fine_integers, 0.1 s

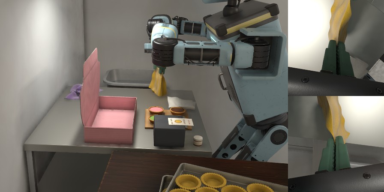R 405 -187 136, -5 18 -98, 95 32 0, 2. L 380 -104 136, 6 -18 -98, -95 -31 -1, 3. Base. Camera 460 1450 580, 0 -94 -35, -100 -1 3
40498,-18683,13618,-17404,-24303,-1677,240,37955,-10448,13594,24507,-17721,2400,266,0,0,0

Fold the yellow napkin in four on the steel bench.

39323,-19313,13460,-19088,-23089,-1836,266,37867,-10782,13431,23261,-19236,2231,0,5,5,0
